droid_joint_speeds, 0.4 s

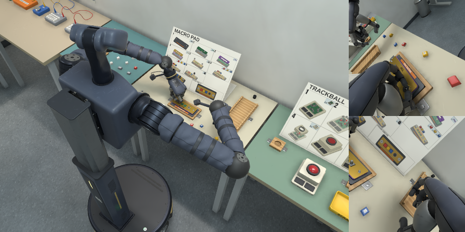R joints 22 76 -43 127 43 -53 43, 443 -296 72, 0 0 -100, 97 22 0, 32, tips 15 14 108, 16 79 109, 6 43 74, -10 40 66, -21 39 59. L joints 72 23 -97 88 101 -47 -49, 453 -34 19, 1 0 -100, 24 97 0, 4, tips 19 -33 106, 18 -60 108, 6 -44 63, -9 -41 57, -21 -41 52. Torso joints 698. Base. Camera -413 -671 1236, 50 37 -78, 59 -80 -1

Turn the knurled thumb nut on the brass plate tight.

[0.00, 0.00, 0.00, 0.01, 0.00, 0.00, 0.01, 0.67, 0.000, 0.000, 0.000, 0.000, 0.000, 0.000, 0.000, 0.000, 0.000, 0.000, 0.000, 0.000, 0.000, 0.000, 0.000, -0.05, -0.58, 0.19, -0.87, 0.38, -1.33, -1.94, 1.00, 0.000, 0.000, 0.000, 0.000, 0.000, 0.000, 0.000, 0.000, 0.000, -0.001, -0.003, -0.002, 0.000, 0.000, 0.000, 0.000, 0.000, 0.000, 0.000]
